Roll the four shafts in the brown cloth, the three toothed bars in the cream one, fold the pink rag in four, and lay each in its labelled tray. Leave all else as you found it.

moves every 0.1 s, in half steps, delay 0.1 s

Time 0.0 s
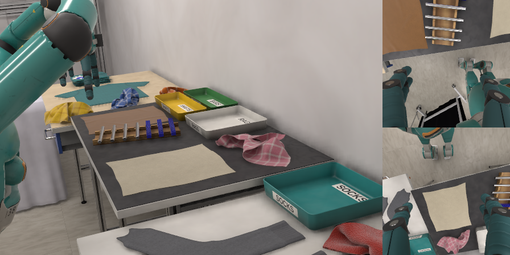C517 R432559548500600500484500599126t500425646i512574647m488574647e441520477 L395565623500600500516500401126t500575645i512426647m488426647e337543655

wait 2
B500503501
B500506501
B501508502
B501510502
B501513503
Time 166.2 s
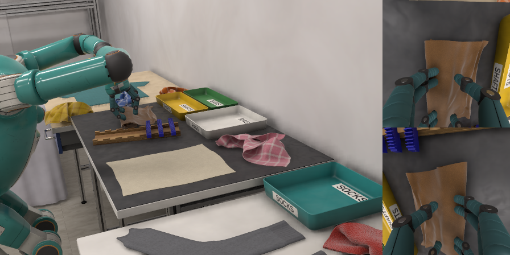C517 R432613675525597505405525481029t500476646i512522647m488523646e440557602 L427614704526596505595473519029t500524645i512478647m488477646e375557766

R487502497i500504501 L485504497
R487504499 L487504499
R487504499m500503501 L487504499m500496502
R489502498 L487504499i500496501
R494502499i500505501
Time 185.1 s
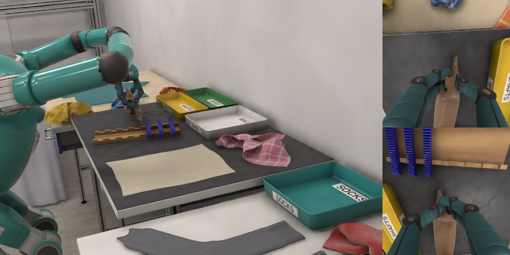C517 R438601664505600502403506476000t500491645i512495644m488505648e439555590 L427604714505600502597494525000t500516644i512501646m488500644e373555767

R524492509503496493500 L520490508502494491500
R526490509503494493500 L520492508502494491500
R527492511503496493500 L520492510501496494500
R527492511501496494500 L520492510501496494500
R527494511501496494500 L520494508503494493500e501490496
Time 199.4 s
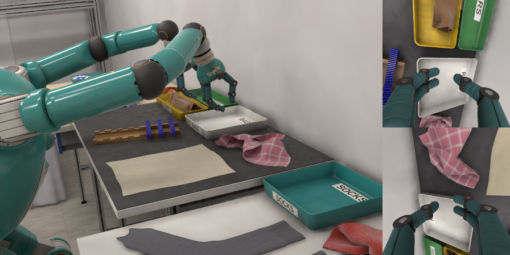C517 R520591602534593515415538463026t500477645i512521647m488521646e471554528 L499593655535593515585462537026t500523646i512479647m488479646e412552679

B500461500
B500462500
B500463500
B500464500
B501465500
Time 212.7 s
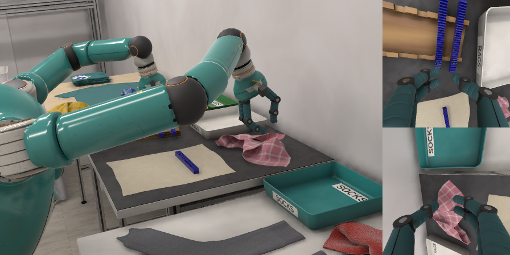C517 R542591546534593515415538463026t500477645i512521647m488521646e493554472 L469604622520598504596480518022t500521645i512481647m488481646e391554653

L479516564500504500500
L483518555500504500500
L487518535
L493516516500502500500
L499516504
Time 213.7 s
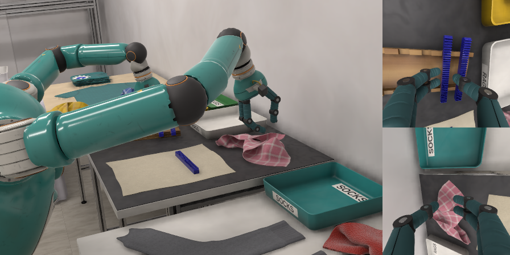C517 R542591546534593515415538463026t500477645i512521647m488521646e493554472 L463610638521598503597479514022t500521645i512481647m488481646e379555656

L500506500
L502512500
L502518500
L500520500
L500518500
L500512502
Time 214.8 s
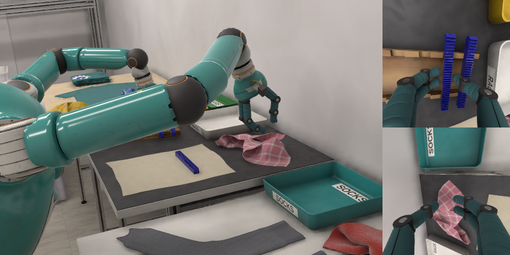C517 R542591546534593515415538463026t500477645i512521647m488521646e493554472 L464615638521598503597479514022t500521645i512481647m488481646e379557656

Lt500495500i500505500m500504500
Lt500495500i500505500
Lt500495500i500505500m500504500
Lt500499500i500506500m500504500
Lt500499499i500502499m500501500
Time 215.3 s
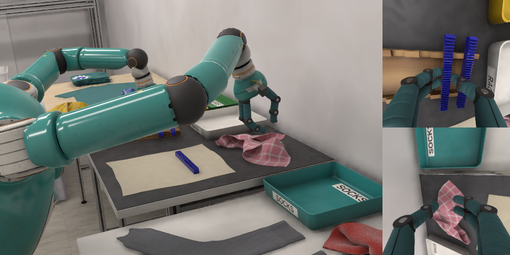C517 R542591546534593515415538463026t500477645i512521647m488521646e493554472 L463615638521598503597479514013t500516646i512486647m488485647e379557656

Lt500491496i500506497m500505498
Lt500483493i500510495m500509496
Lt500480491i500514494m500513494
Lt500482492i500515494
Li500516493m500514494
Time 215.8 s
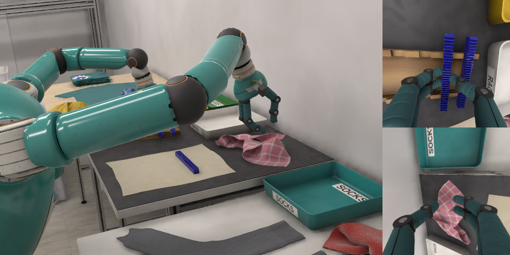C517 R542591546534593515415538463026t500477645i512521647m488521646e493554472 L463615638521598503597479514010t500513645i512487647m488486646e379557656

hold
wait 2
L500480500
L501458496
L504450472500498500500
L511458445500494502500e533488493
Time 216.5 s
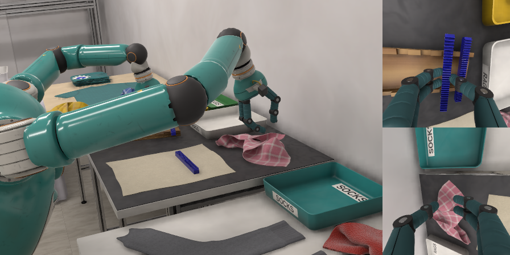C517 R542591546534593515415538463026t500477645i512521647m488521646e493554472 L464610637521598503597479514010t500513645i512487647m488486646e379556656

L515472425500494502500e547490490
L518486419500494502500e553496489
L517496417498494502500e558500486
L518500419498492502500
L519500416500492500500
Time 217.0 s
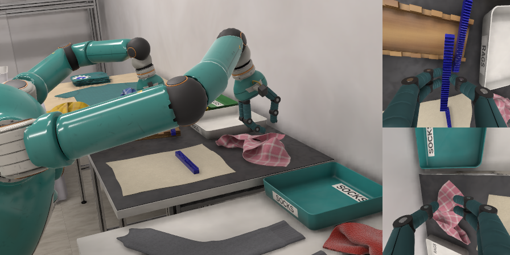C517 R542591546534593515415538463026t500477645i512521647m488521646e493554472 L468605616519598504596481520010t500513645i512487647m488486646e392554653

L519500416500494500500
L519500416498494502500
L520500418498494502500
L520502418498494500500e567496459
L520502418500494500500e564492456
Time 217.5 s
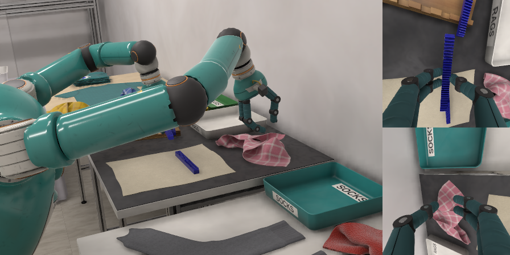C517 R542591546534593515415538463026t500477645i512521647m488521646e493554472 L473605594517598505595482526010t500513645i512487647m488486646e410555646

L520500418500494500500
L522502418498494502500
L523504417498494502500
L523510417498494500500
L523522424500494500500
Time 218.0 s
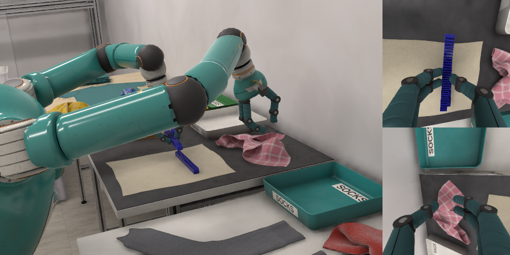C517 R542591546534593515415538463026t500477645i512521647m488521646e493554472 L479606572515599505594484531010t500513645i512487647m488486646e427554632

L523534434500496500500e544512448
L514538460e526512468
L505532487
L500520500
hold
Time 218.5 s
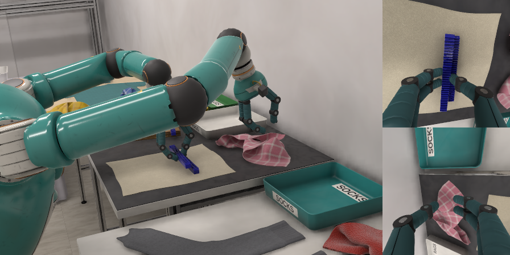C517 R542591546534593515415537463026t500477645i512521647m488521646e493554472 L483614560515599506593484534010t500513645i512487647m488486646e437557622

hold
hold
L500500502500498500500
L500502502500496500500
L502504502500494500500
L502504500500494500500
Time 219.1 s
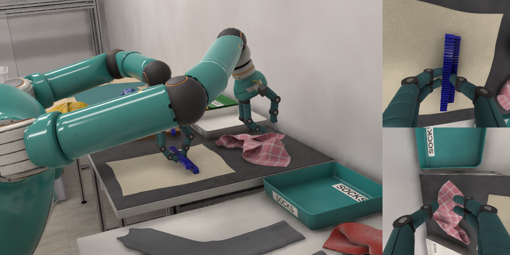C517 R542591546534593515415538463026t500477645i512521647m488521646e493554472 L483614560515599506592484535010t500513645i512487647m488486646e437558622

L502504500
L500504500500498500500
L500504500
L500504500
hold
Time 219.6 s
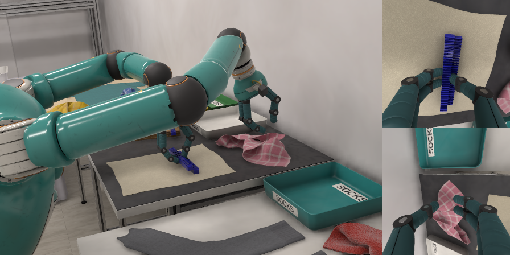C517 R542591546534593515415538463026t500477645i512521647m488521646e493554472 L484616560515599506591484538010t500513645i512487647m488486646e437559622

hold
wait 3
Lt500484493m500515493
hold
hold
Lt500491497i500509497m500508497
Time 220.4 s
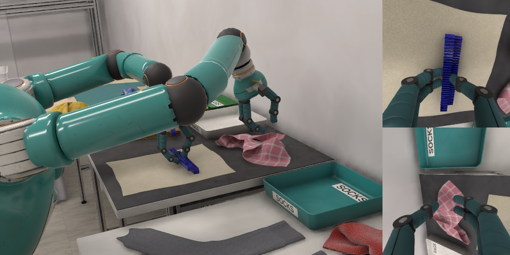C517 R542591546534593515415538463026t500477645i512521647m488521646e493554472 L484616560515599506591484538010t500513645i512487647m488487646e437559622

Lt500499500i500501500m500501500
Lt500501500i500499500m500499500
Lt500502500i500497500m500498500
Lt500503499i500497499m500497499
Lt500503500i500497500m500497500
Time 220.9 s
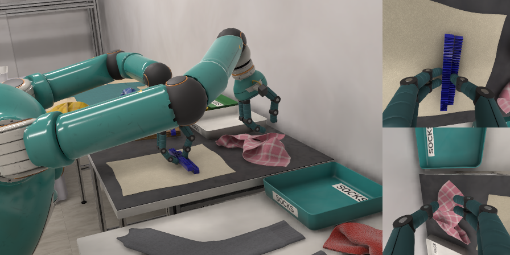C517 R542591546534593515415538463026t500477645i512521647m488521646e493554472 L483616560515599506591484538014t500516645i512484647m488484646e437559622

Lt500503500i500497500
Lt500503500
hold
Lm500499500
Lt500501501
hold
L500496500
L500494500
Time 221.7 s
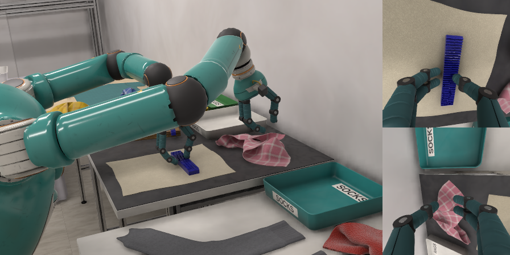C517 R542591546534593515415538463026t500477645i512521647m488521646e493554472 L484616560515599506591484538023t500521646i512481647m488481646e437559622

L500490500
L500486500
L501480504
L499474513500502502500
L499472523500504502500
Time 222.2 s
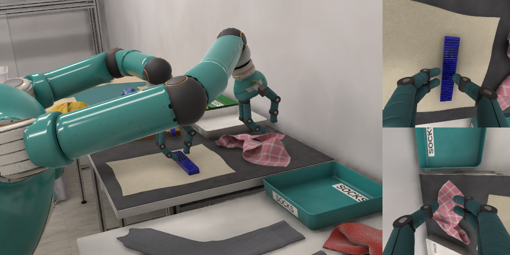C517 R542591546534593515415538463026t500477645i512521647m488521646e493554472 L484612561515599506591484538023t500521646i512481647m488481646e437557622

L497472535500506500500
L496476542498506500500
L496484548500506500500
L495492556502506500500
L495496564500508498500
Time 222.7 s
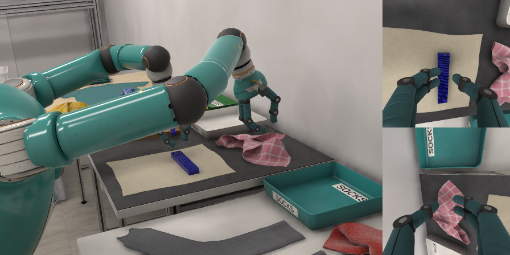C517 R542591546534593515415538463026t500477645i512521647m488521646e493554472 L483606572515599505593484533023t500521646i512481647m488481646e431555628

L494496571500508498500
L494496577502506498500e452496543
L493496581502506500500e446494544
L491496586500508500500
L492496588500508498500
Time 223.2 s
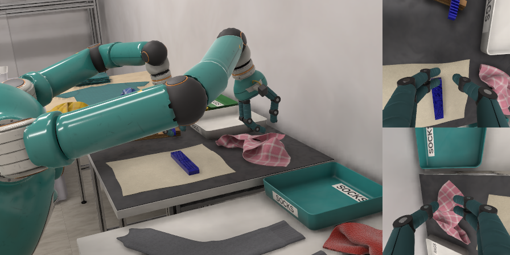C517 R542591546534593515415538463026t500477645i512521647m488521646e493554472 L481605592517598504595483526023t500521646i512481647m488481646e419555640

L490498588500506498500
L491496586502506498500
L491498584502508500500
L490500580502508500500
L491500573500506498500
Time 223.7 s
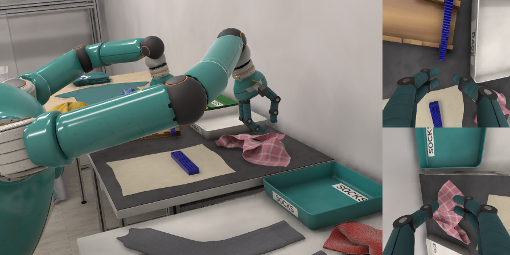C517 R542591546534593515415538463026t500477645i512521647m488521646e493554471 L478604615518598504596481519023t500521646i512481647m488481646e404556649

L491502571500506498500e458496515
L488506570e460494513
L487508566502504500500
L488514560500504498500
L489518547500504498500
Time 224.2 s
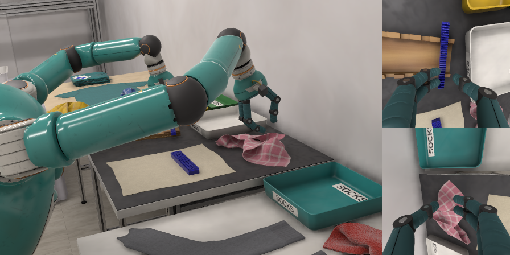C517 R542591546534593515415538463026t500477645i512521647m488521646e493554472 L475605634520598503597480515023t500521646i512481647m488481646e393556653

L493518526
L498516511
L499516504
L500514500
hold
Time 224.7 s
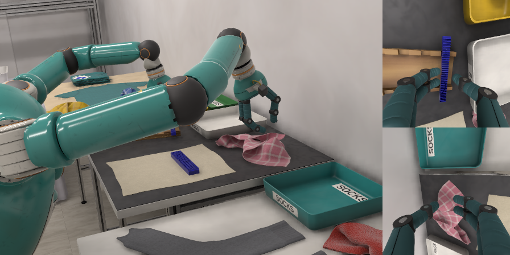C517 R542591546534593515415538463026t500477645i512521647m488521646e493554472 L473610639520598502597480514023t500521646i512481647m488481646e389557654

hold
L500500500
hold
L500502500500500502500
L500506500499500506500
L500512502500500510500
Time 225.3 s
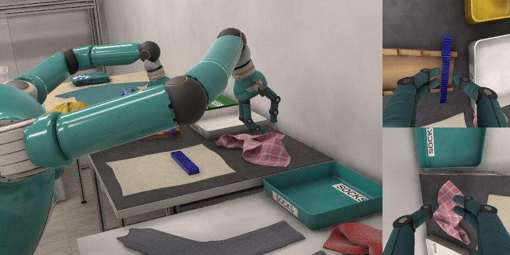C517 R542591546534593515415538463026t500477645i512521647m488521646e493554472 L473611639519598503597481514023t500521646i512481647m488481646e389558654

L500518502499500513500
L500518502499500513500
L500514500498500511500
L500510500499500506500
hold
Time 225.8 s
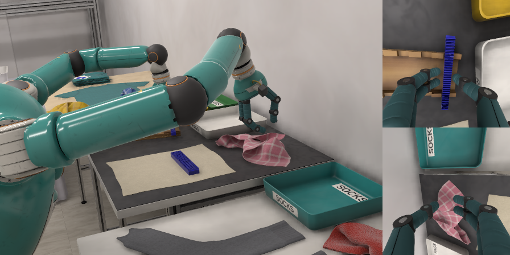C517 R542591546534593515415538463026t500477645i512521647m488521646e493554472 L473615639509600501599491514023t500521646i512481647m488481646e394559653

hold
hold
Lt500494500i500506500m500504500
hold
Lt500494500i500506500m500504501
Li500506499m500505500
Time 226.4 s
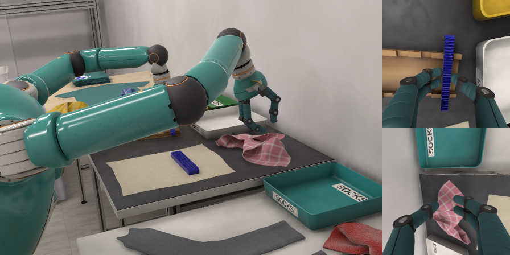C517 R542591546534593515415538463026t500477645i512521647m488521646e493554472 L473615639509600501599491514014t500516646i512485647m488484646e395560653

Lt500500499i500501500m500505500
Lt500500499m500503499
Lt500491497i500506498m500505498
Lt500483493i500512495m500509496
Lt500478490i500516493m500514494
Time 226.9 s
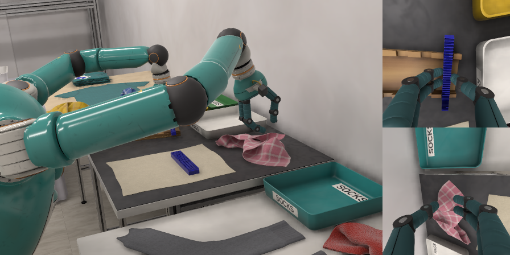C517 R542591546534593515415538463026t500477645i512521647m488521646e493554472 L473615639509600501599491514011t500515646i512487647m488487647e395560653

Li500516493
Lt500481491
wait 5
L500478500
L501458496
L502450473500498500500
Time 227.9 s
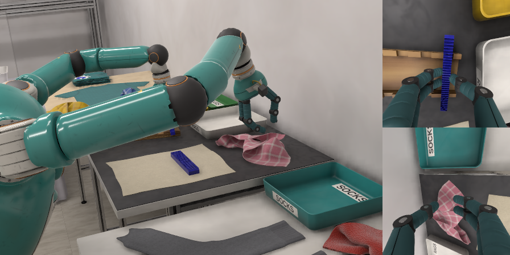C517 R542591546534593515415538463026t500477645i512521647m488521646e493554472 L473614639509600501599491514009t500513645i512487647m488487647e395559653

L507454445500494502500
L509468427500492502500e534484485
L511484418500492500500e537484482
L511494418500492500500
L509498416500492500500
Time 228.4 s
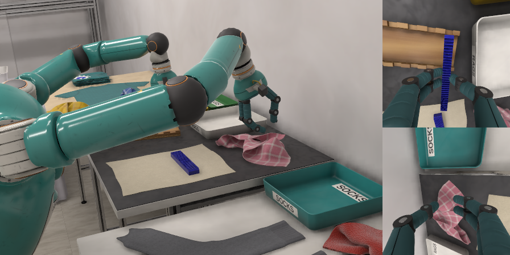C517 R542591546534593515415538463026t500477645i512521647m488521646e493554472 L475604625508600502598491519009t500513645i512487647m488487647e401555650

L509498416500492500500
L511498416500492502500
L511498414498494502500t500482492i500517493m500515493
L511500414498494500500
L511500416500492500500e549492463
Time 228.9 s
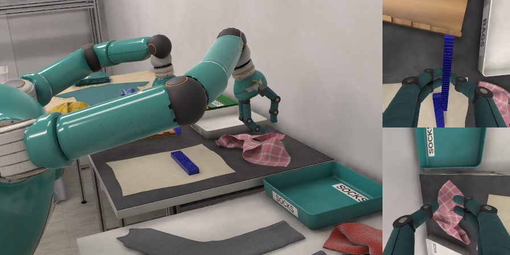C517 R542591546534593515415538463026t500477645i512521647m488521646e493554472 L478603602507600502596492525009t500513645i512487647m488487647e414555644

L511498416500492500500e549488459
L511498416498494500500
L511504418498494500500
L515504417500492500500
L515510417500494500500
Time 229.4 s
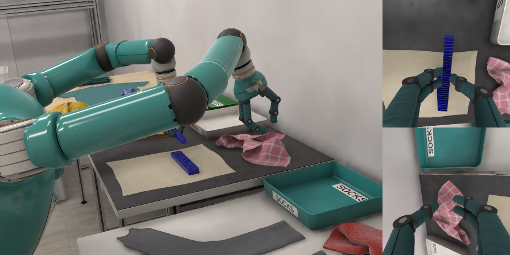C517 R542591546534593515415538463026t500477645i512521647m488521646e493554472 L482603579507600502595493532009t500514645i512487647m488487646e427554633

L519526424500494500500
L519540437
L512542461498498500500e523514473
L503532487
L498518500
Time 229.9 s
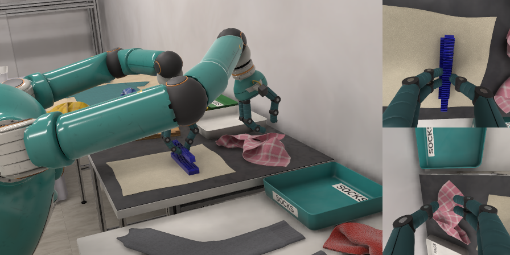C517 R542591546534593515415538463026t500477645i512521647m488521646e493554472 L486611561506600503593493536009t500514645i512487647m488487646e438557620

hold
hold
hold
L500500500
L502502500
L502504500
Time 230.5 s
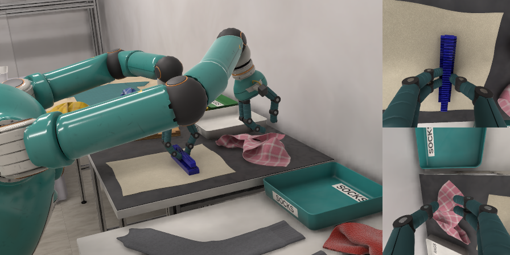C517 R542591546534593515415538463026t500477645i512521647m488521646e493554472 L486613561506600502593493536009t500514645i512487647m488487646e438558621

L500506502
L500506502
L500506500502498500500
L500506500
L500500500500500500500
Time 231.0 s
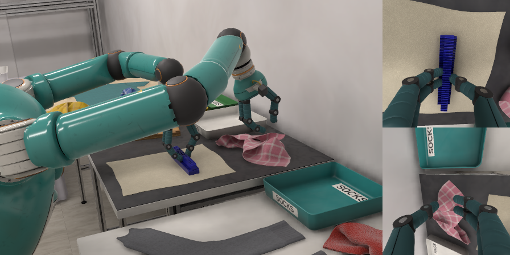C517 R542591546534593515415538463026t500477645i512521647m488521646e493554472 L486615562506600503593493537009t500514645i512488647m488487646e438559620

hold
hold
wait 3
Ri500501500m500501500 Lt500483493i500516493m500514494
R496500499498500502500 Lt500492497i500508497m500507498
R489502498 Lt500500499i500499500m500499500
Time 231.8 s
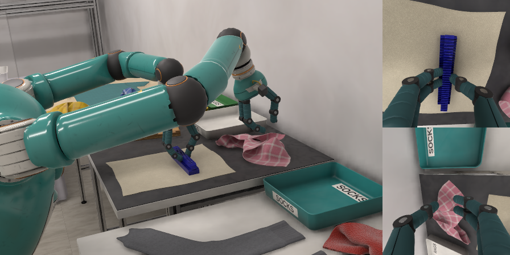C517 R542591546534593515415538463026t500477645i512521647m488521646e493554472 L486615562506600503593493537009t500514645i512488647m488487646e438559620

R485504499499502504500 Lt500501500i500498500m500498500
R485506499497502505500 Lt500502500i500497500m500497500
R482506500497500505500 L500500500t500503500i500496500m500496500
R479506498497500505500 L500498500t500507500i500491500m500492500
R475508497498502509500 L500494500i500491500m500492500
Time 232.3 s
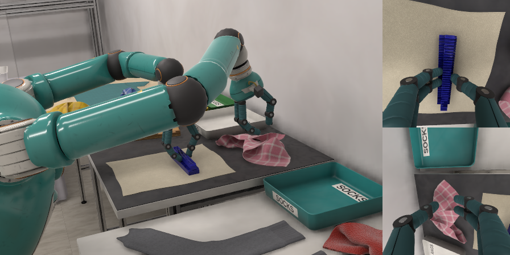C517 R539592546531594513413534463027t500477645i512522647m488522646e493554472 L486615562506600503593493537015t500517646i512485647m488484647e438559620

R471512500496502511500 L500488500i500495500m500495500
R466516503495500513500 L500482500i500499500m500499500
R462520504495500513500 L500480502
R462522502495502513500 L504478509498500502500
R460524502495502513500 L508480519499500504500
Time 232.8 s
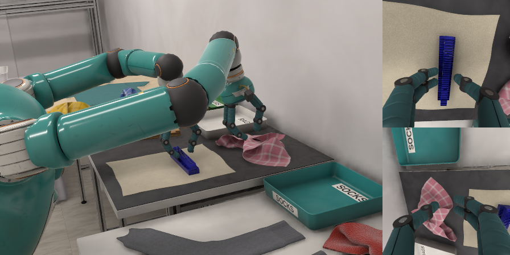C517 R530596546522597509410524463027t500477645i512522647m488522646e493555473 L486611562506600503593493537028t500523646i512478647m488477647e438557620

R460526504495502513500 L515482532497500507500
R462526504495502513500 L519488541497502507500
R464524505495502513500 L523496550497502507500
R465526507495500513500 L526504554499500504500
R465528509495500513500e501510512 L528510557499500504500
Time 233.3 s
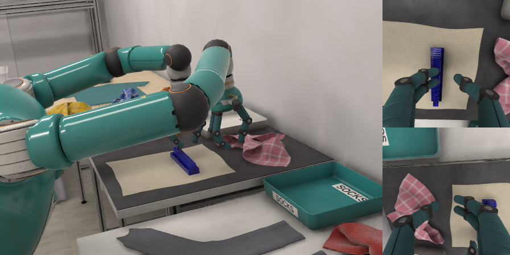C517 R520602547510599504407511464027t500477645i512522647m488522646e494558475 L490607571501600500593499536028t500523646i512478647m488478647e436557623

R467528509495502513500e499508515 L531514559499500504500e496506511
R473524508495502513500 L525516550499500504500
R481522506497500513500 L520512537498500502500
R488528502498500509500 L510522520
R496522503 L506516509
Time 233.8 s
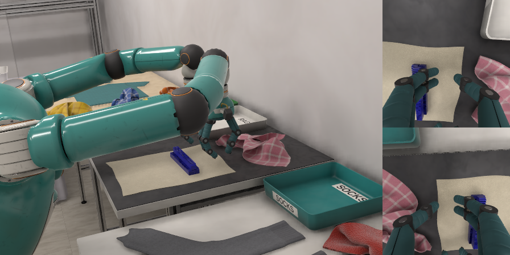C517 R511610549498600499407498464027t500477645i512522647m488522646e494562478 L496611584497600499593503536028t500523646i512478647m488478647e435559625

R498520500 L503518504
R498520500 L501518504
R498518500 L500518502
R498516500 L500518502
R500510500
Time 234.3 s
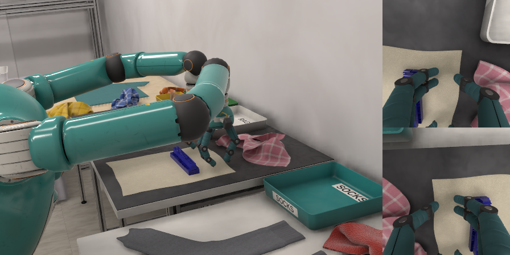C517 R511615549497600499407497464027t500477645i512522647m488522646e494565478 L497616586497600499593503536028t500523646i512478647m488478647e435562625

hold
hold
hold
R500502500 L500504500
R498506500 L500506498
hold
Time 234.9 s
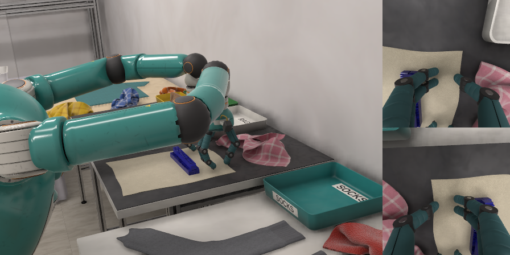C517 R511616549497600499407497464027t500477645i512522647m488522646e494565478 L497617586497600499593503536028t500523646i512478647m488478647e435563626

hold
hold
R500500500 L500502500
R500504500 L500504500
R500506500 L500506500
R500508500 L500508500
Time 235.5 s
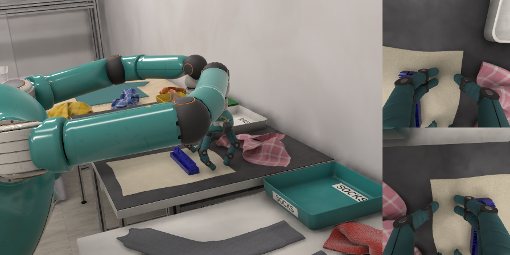C517 R510617549497600499407497464027t500477645i512522647m488522646e494566478 L497618586497600499593503536028t500523646i512478647m488478647e435563626

R500508500t500499500 L498508500
R500508498 L498508500
Rt500499501
Rt500499501 L500508502
R500508500
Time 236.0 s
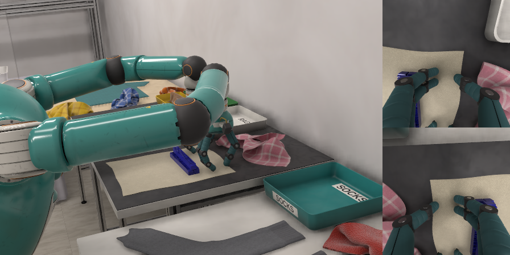C517 R510618549498600499407498464027t500477645i512522647m488522646e494566478 L497619586498600499593502536028t500522645i512478647m488478647e435563626

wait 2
R500508500498500502500t500498501
Rt500504500i500495500m500496500 Lt500496500i500505500m500505500
hold
Ri500495500m500496500 L498508500t500496500i500506500m500505500
R500508498t500504500i500495500m500496500 L498508500t500496501i500506500m500505500
Rt500503501i500495500m500496500 Li500506500m500505500
Rt500503501i500495500m500496500 Lt500496501i500506500m500505500
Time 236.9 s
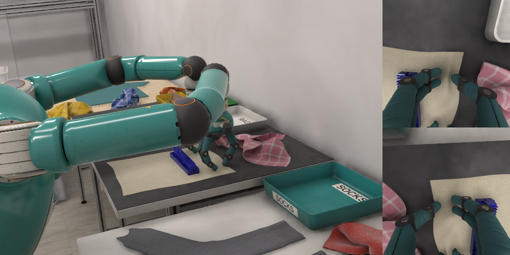C517 R510618549497600499407497464018t500482645i512517647m488518646e494566478 L497619586498600499593502536017t500517645i512484647m488483647e435563626

Rt500503501i500495500m500496500 Lt500496501i500506500m500505500
Rt500504501i500495500m500496501 Lt500495500i500506500m500505500
Rt500504501i500495500m500496501 Lt500495500i500506500m500505500
Rt500504500i500494500m500495500 Lt500495500i500506499m500506500
Rt500505500i500494499m500494499 Li500506500m500506500
